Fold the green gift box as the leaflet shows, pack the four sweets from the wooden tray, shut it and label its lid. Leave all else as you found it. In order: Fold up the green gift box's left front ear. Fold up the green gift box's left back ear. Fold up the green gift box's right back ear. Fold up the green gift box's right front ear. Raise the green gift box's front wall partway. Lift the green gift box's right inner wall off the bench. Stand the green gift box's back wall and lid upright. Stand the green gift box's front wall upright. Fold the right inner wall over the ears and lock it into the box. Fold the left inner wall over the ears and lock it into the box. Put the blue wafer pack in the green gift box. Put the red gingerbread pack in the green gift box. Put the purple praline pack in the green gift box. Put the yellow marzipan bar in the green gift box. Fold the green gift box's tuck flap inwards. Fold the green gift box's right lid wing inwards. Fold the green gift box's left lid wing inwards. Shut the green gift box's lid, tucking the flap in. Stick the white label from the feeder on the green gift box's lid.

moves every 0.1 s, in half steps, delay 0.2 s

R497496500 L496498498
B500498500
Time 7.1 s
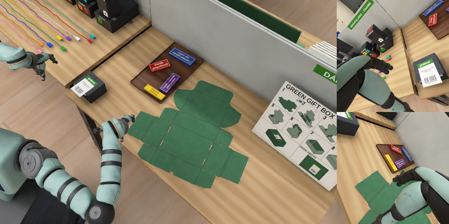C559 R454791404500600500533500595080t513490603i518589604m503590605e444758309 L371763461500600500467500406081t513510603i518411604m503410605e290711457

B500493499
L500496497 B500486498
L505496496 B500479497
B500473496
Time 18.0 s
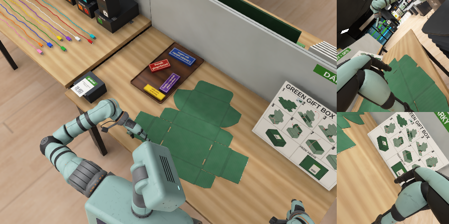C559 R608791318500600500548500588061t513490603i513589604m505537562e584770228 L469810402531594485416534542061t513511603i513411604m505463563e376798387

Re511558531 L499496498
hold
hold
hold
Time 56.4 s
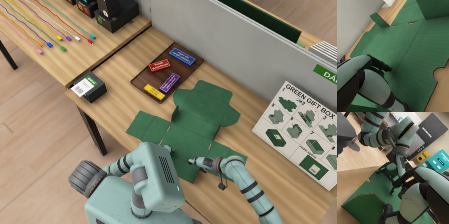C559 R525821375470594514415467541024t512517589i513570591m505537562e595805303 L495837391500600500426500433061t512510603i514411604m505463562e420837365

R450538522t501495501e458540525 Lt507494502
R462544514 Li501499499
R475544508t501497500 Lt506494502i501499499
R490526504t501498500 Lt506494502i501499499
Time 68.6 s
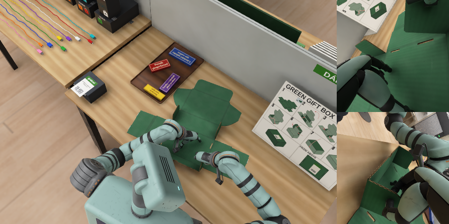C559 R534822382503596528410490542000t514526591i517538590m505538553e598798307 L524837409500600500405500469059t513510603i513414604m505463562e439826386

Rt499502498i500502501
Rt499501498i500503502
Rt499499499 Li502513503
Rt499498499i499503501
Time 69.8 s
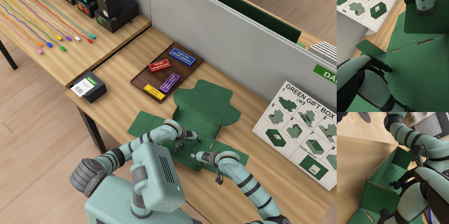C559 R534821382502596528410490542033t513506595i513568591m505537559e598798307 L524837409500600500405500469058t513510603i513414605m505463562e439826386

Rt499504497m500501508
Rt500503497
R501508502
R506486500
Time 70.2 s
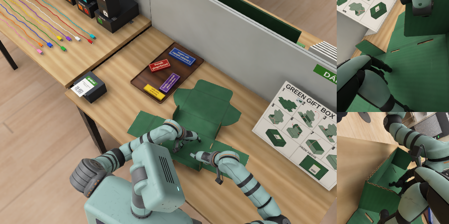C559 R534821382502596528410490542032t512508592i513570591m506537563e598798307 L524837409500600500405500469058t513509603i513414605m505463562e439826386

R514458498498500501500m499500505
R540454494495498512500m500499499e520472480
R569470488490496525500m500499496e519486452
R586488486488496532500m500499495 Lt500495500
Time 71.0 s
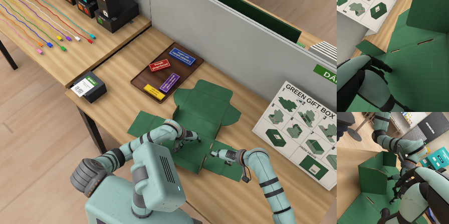C559 R555813379477596518413471541031t513510591i513570591m505537563e603792296 L524837409501600500405501469058t513509602i513415605m505463562e439826386

R580570494
R564576498
R550576499
R528560499
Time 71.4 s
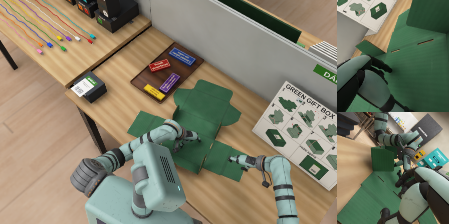C559 R573827377468594515416465541031t513510591i513570591m505537563e602796292 L524837409501600500405501469058t513509602i513415605m505463562e439826386

R510538499 Lt501496500
R500520500
hold
hold
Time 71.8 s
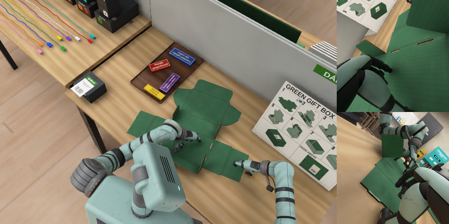C559 R579837377469594515415465541030t513510591i513570591m505537563e599801293 L524837409501600500405501469058t513509602i513415605m505463562e439826386

Rt500497500
Rt500497501
Lt502496501
hold
Rt500496500
hold
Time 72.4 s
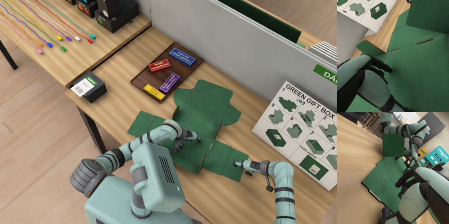C559 R579837377470594515415467541030t513511591i513570591m505537563e599801293 L524837409501600500405501469057t513509602i513415605m505463562e439826386

hold
Rt499495500
Lt502497501
hold
hold
Rt499495500 Lt503497500
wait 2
Rt499494499
hold
Lt503497501
hold
R496508501
R490506506
R482504510
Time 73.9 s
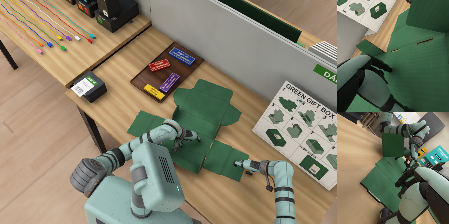C559 R579837377470594515415467541031t513510591i513570591m505537563e599801293 L524837409501600500405501469057t513509602i513415605m505463562e439826386

R479504510
R481504509
R485498507t501500498
R488490505t501501498
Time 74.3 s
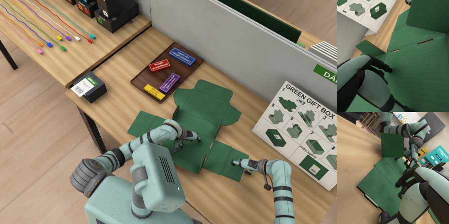C559 R577837378470594515415467541036t512505591i513570591m505537563e599801294 L524837409501600500405501469057t513509602i513415605m505463562e439826386

R490478504t501502498
R488468505501500504500t501503498 Lt503497500
R482466507502500506500t501504498
R478464508504500507500t501505498
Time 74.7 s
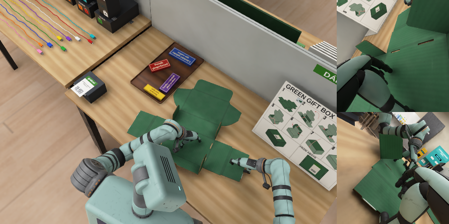C559 R576835379470594515415466541036t512505591i513570591m505537563e599801294 L525836409501600500405501469057t514509602i513416605m505463562e439826386

R475464511505500509500t500505497
R474466512504500510500t500505497
R469472513504498510500
R466478516504498510500
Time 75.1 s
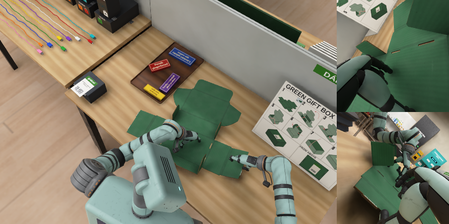C559 R573827380466592517417462540033t513507591i513570591m505537563e600799294 L524836409501600501405501469055t514508602i512417605m505463562e439826386

R465486517504500510500t499502498
R465492517504500510500
R468492515
R485494505501500502500t499498499 Li502510502
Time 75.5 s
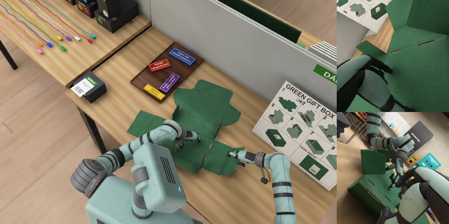C559 R568821382460590519419456539028t513512590i513570591m505537563e600799296 L524836409501600501405501469055t514508602i512418605m505463562e439826386

R519506489499500496500
R544518478495500491500t500497499
R551530474494500487500t500497499
R544540478493500485500
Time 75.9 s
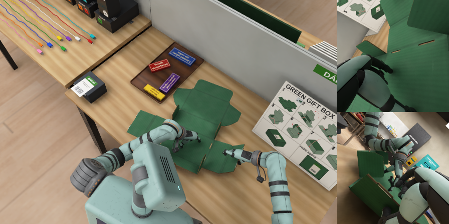C559 R567822383459589520420455539029t512512590i513570591m505537563e599800296 L524836409501600500405501469055t515507602i513417605m505463562e439826386

R524542488492500488500t501497499
R507534496495500491500t501498500
R501516502t501499500
hold
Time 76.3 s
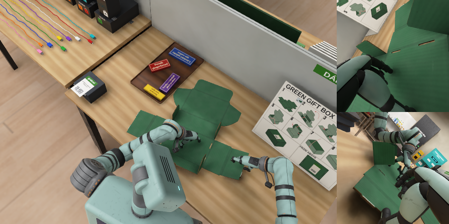C559 R576830378467593515416464541031t512510591i513570591m505537563e600799293 L524836409501600501405501469055t515507602i513417605m505463562e439826386

Li501510502
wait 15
Li502509502
hold
hold
Li502509501
Li502508501
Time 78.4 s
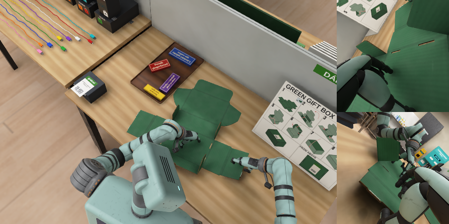C559 R576832378469594515416466541031t513509591i513570591m505537563e600800294 L524836409501600501405501469055t515507602i513418606m505463562e439826386

hold
hold
R494512500
R490526501501500502500 Li502509502
R474516509504500507500
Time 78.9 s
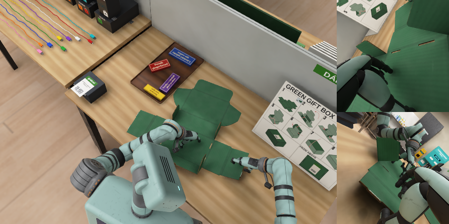C559 R576832378469594515416466541031t513509591i513570591m505537563e600800294 L524836409501600501405501469055t515507602i513417605m505463562e439826386

R460494518506500513500 Li502510502
R469474516509502516500
R484456509510502521500
R477436510511500522500
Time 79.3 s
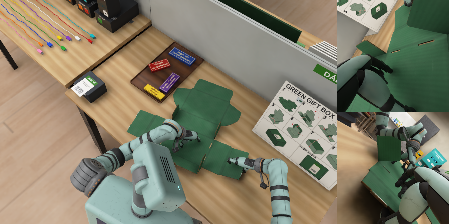C559 R571835380464592517417460540031t513509591i513570591m505537563e597804295 L524836409501600501405501469055t515507602i513417606m505463562e439826386

R468418515511500522500
R454424524510500521500t499501500
R440438531506498513500
R429450535498500494500
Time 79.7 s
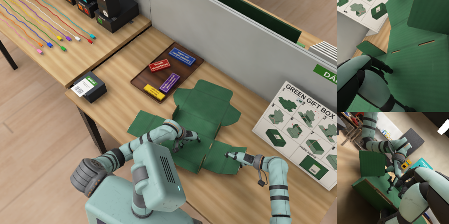C559 R566822383451583524425445537032t513509591i513570591m505537563e597804295 L524836409501600501405501469055t515508602i513418606m505463562e439826386

R425456536489500478500
R422468538486500472500
R419484541488500476500m500498499
R421498540490500482500t500505499
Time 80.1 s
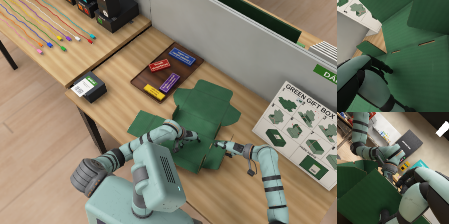C559 R552810390453586523423448538035t512507591i513570591m505539564e598800304 L524836409501600501405501469055t514508602i513418606m505463562e439826386

R428508536493500485500m500497499
R452510523t499506498
R481504509m500499499
R524492488
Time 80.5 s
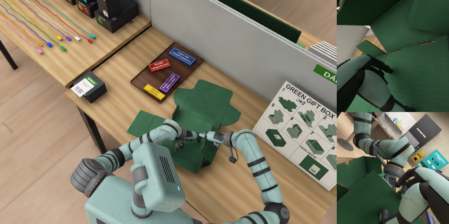C559 R536808398469594515416465541031t513509591i513570591m505537563e596793319 L524836409501600500405501469055t515508602i513418606m505463562e439826386

R559486470500500500500t500499500
R582490461t501498500
R591500456t501497501
R590512457
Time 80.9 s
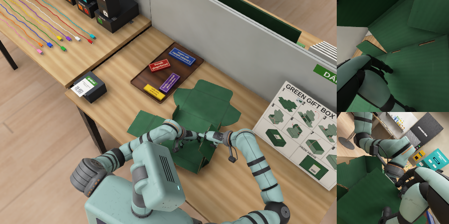C559 R540807396469594515416466541028t512512590i513570591m505537562e598792316 L524836409501600500405501469055t515507602i513418606m505463562e439826386

R584518459
R574508463
R565492468 Li501509502
R562478470
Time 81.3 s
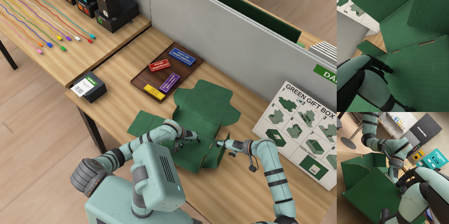C559 R559809386469594515416465541031t513509591i513570591m505536562e603791303 L524836409501600501405501468055t515507602i513418606m505463562e439826386

R559472473
R535482483 Li501509501
hold
R498498501 Li501508501
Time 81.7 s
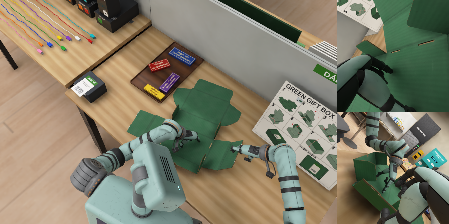C559 R573805379469594515416466541031t513509591i513570591m505536562e605786295 L524836409501600500405501469054t515507602i513418606m505463562e439826386

hold
hold
hold
Li501509502
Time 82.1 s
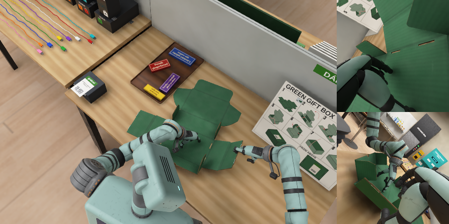C559 R574805379469594515416466541031t513509591i513570591m505536562e606785295 L524836409501600501405501469055t515507602i513418606m505463562e439826386

Li502509502
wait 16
Li502508501
hold
hold
hold
Li501509502
Li501510502
hold
hold
hold
hold
hold
hold
hold
hold
Rt500499503i500502505m500500504
Rt501494509i501508511m500501517 Li502509502
Rt502487512i502515512m499519535
Rt499484509i504513508m498547537
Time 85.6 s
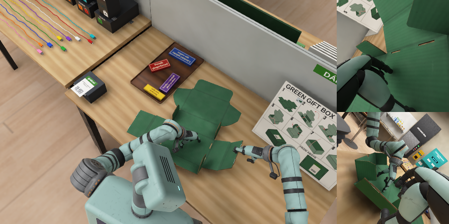C559 R574805379469594515416466541033t513509593i512572594m505536565e606785295 L524836409501600501405501469055t515507602i513418605m505463562e439826386

Rt500487504i505510502m499546525
Rt499492500m500534508
Rm500517500
hold
